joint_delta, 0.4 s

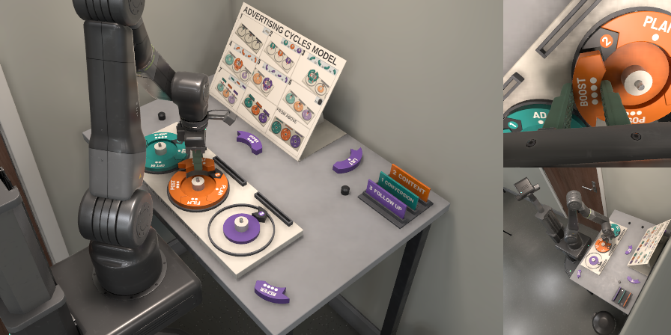R joints -38 26 116 0 38 75, 359 152 69, 0 1 -100, -61 -79 -1, 30. Torso joints 468. Base. Camera -210 -767 1040, 46 57 -68, 77 -63 0

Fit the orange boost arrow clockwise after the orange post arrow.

R500511504500486500490 B500500500
